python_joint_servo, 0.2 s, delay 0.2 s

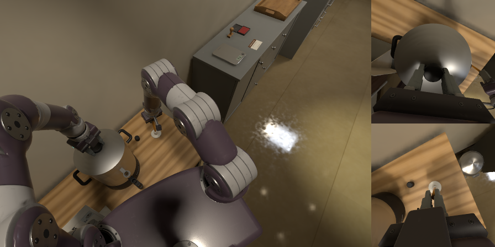R joints -9 60 19 82 -9 1 10, 546 -117 163, 30 4 -95, 14 -99 0, 11. L joints -6 12 46 90 0 32 -139, 424 148 325, 2 0 -100, 57 -82 1, 43. Torso joints 842. Base. Camera 3 -33 982, 45 -25 -86, -48 -88 0
right.servo_j([-0.149, 1.046, 0.332, 1.431, -0.164, 0.020, 0.175])
right.gripper.move(0.011)
left.servo_j([-0.113, 0.202, 0.796, 1.570, -0.003, 0.556, -2.418])
left.gripper.move(0.043)
torso.move(0.842)
base.move(0.000, 0.000, 0.000)

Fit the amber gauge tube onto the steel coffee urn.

right.gripper.move(0.001)
left.servo_j([-0.110, 0.208, 0.797, 1.567, 0.002, 0.555, -2.447])
left.gripper.move(0.059)
